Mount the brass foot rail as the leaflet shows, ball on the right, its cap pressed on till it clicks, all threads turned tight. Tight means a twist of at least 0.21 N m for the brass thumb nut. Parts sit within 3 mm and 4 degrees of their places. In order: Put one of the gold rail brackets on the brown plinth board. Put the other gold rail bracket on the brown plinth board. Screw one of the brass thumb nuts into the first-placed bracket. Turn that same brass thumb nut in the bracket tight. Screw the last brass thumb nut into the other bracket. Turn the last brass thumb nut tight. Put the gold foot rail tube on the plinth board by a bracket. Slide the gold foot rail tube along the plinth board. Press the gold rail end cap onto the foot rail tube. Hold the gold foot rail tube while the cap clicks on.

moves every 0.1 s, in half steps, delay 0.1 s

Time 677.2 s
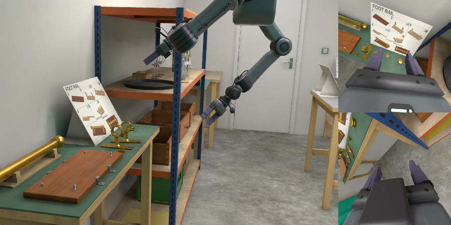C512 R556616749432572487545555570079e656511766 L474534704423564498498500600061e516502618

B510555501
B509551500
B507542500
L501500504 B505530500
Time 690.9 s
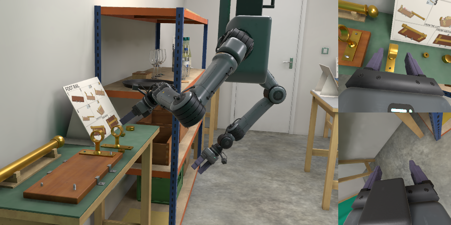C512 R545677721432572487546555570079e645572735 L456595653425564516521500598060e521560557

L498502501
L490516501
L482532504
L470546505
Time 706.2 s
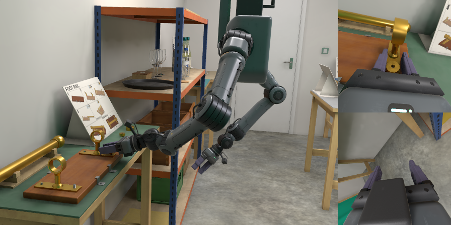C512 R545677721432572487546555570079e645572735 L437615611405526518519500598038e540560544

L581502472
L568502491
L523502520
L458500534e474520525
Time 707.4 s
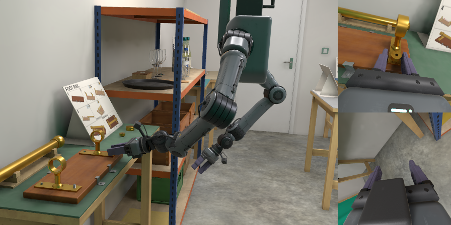C512 R545677720432572487546555570079e645572735 L449615609405526518519500598038e544557541

L417500524
L432498505
L478496484
L539498471
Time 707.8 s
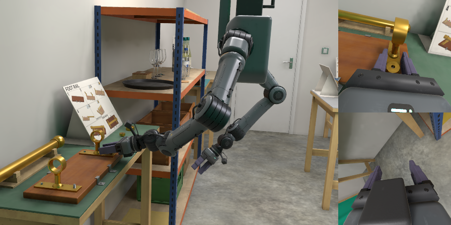C512 R545677720432572487546555570079e645572735 L437616612405526518519500598038e540560545

L581502472
L568502491
L523502520
L460500532
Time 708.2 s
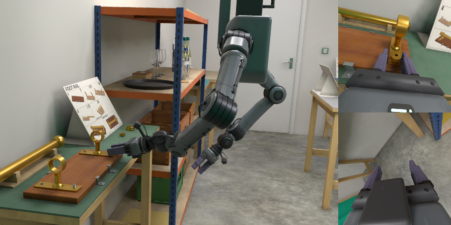C512 R545677720432572487546555570079e645572735 L449615609405526518519500598038e545557541

L417498524
L434498504
L477498486
L541502470
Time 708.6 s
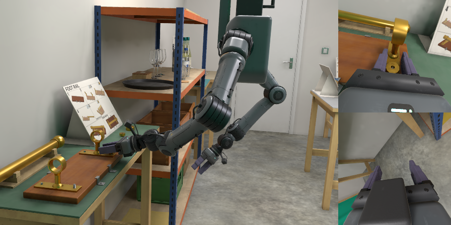C512 R545677721432572487546555570079e645572735 L437615612405526518519500598038e540560544

L583502472
L567502493
L522500522e498510507
L460498532
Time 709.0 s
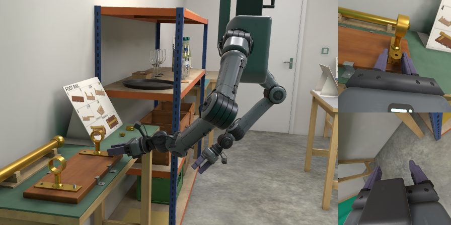C512 R546677720432572487546555570079e645572735 L449616609405526518519500598038e544559542

L417498522
L434498504
L479498486
L539500471
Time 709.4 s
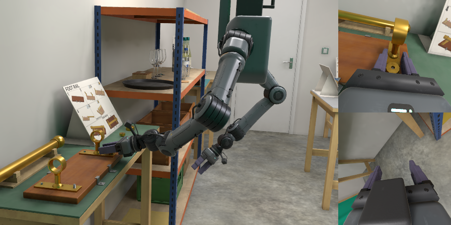C512 R545677720432572487546555570079e645572735 L437615612405526518519500598038e540560545

L581502472
L568504491
L523502520498500501503
L460500534
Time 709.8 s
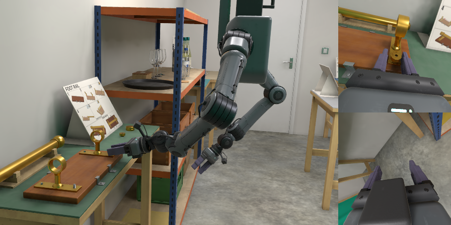C512 R546677720432572487546555570079e645572735 L449616609405526518519500598038e544559542

L417498524500500500500
L434498502
L476498484
L541502470
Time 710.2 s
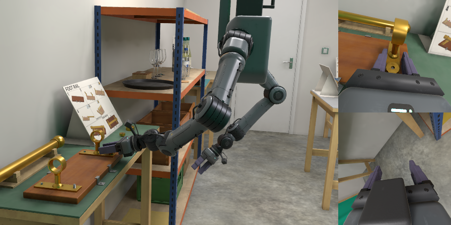C512 R545677721432572487546555570079e645572735 L437615611405526518518500598041e540560544

L582502474
L570504495
L531500524
L504498526
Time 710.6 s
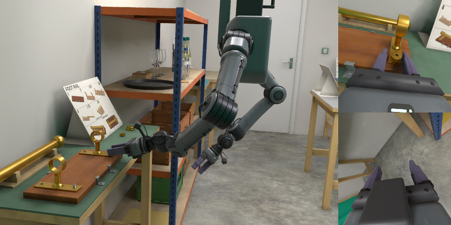C512 R546677720432572487546555570079e645572735 L449616608405526518519500598041e545558541

hold
hold
L499500504
L494500506
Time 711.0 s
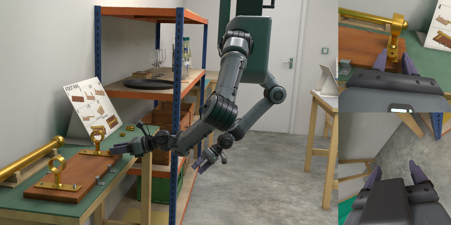C512 R545677720432572487546555570079e645572735 L450615611405526518518500598042e545559542

L473500508
L452500513
L442498514
L447498511
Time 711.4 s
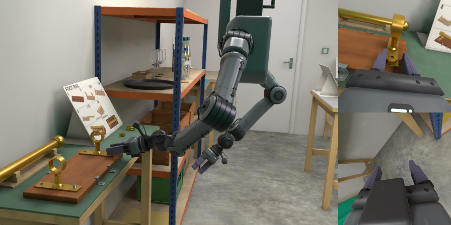C512 R545677720432572487546555570079e645572735 L445616612405526517518501598042e543560544

R499500503 L461498498
L486498481
L539500471
L581502472e528474468
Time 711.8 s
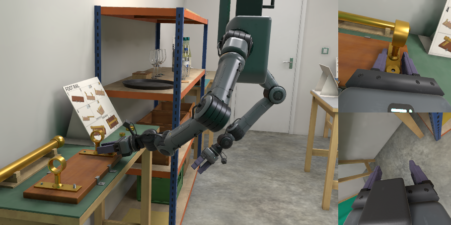C512 R545677721432572487546555570079e645572735 L437615611405526518519500598041e540560544

L570506497
L528504523
L460500532
L417498522
